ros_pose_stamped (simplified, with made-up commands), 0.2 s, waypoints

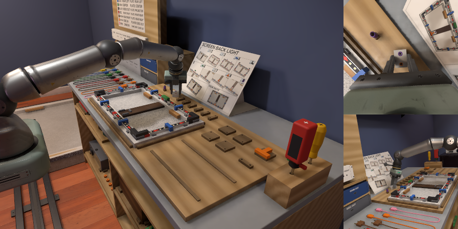R 797 191 41, 19 27 -95, 82 -57 0, 33. Camera 133 -839 502, 47 76 -44, 85 -53 0
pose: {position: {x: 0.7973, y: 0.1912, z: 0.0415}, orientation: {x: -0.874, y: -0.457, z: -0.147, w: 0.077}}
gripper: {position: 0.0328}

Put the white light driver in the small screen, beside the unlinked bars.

pose: {position: {x: 0.7945, y: 0.1906, z: 0.0515}, orientation: {x: -0.875, y: -0.455, z: -0.147, w: 0.077}}
gripper: {position: 0.0000}
